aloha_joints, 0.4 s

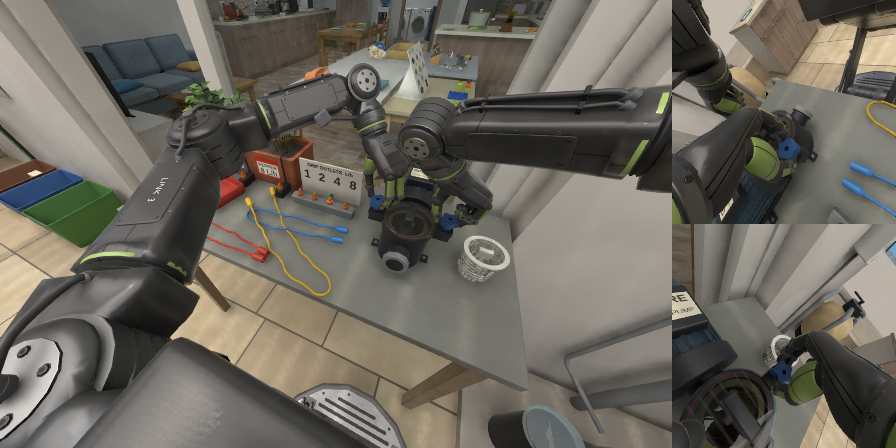R joints 118 4 -113 84 95 -103 137, 498 -47 150, 1 -1 -100, 40 -91 1, 27, tips 17 26 124, 24 68 125, 6 69 125, -10 40 63, -21 39 57. L joints 98 30 -87 70 130 -90 -76, 496 108 155, 0 0 -100, 48 87 0, 28, tips 14 -24 124, 24 -67 125, 6 -67 125, -10 -40 64, -21 -39 57. Torso joints 312. Base. Head 24 46. Camera 98 34 481, 63 28 -72, 41 -91 0
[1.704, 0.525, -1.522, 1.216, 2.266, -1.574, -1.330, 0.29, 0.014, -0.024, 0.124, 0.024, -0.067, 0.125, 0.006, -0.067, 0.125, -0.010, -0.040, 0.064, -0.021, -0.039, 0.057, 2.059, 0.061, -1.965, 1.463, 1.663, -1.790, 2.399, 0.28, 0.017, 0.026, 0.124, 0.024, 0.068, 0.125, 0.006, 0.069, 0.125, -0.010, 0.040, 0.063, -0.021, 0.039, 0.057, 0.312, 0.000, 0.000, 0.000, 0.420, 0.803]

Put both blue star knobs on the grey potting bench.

[1.852, 0.763, -1.702, 1.655, 2.027, -1.017, -0.429, 0.13, 0.018, -0.052, 0.114, 0.022, -0.052, 0.121, 0.006, -0.053, 0.120, -0.010, -0.040, 0.059, -0.021, -0.039, 0.054, 2.109, 0.317, -1.946, 1.826, 1.368, -1.399, 1.827, 0.13, 0.017, 0.049, 0.116, 0.022, 0.058, 0.122, 0.006, 0.058, 0.120, -0.010, 0.040, 0.059, -0.020, 0.040, 0.054, 0.312, 0.000, 0.000, 0.000, 0.420, 0.803]
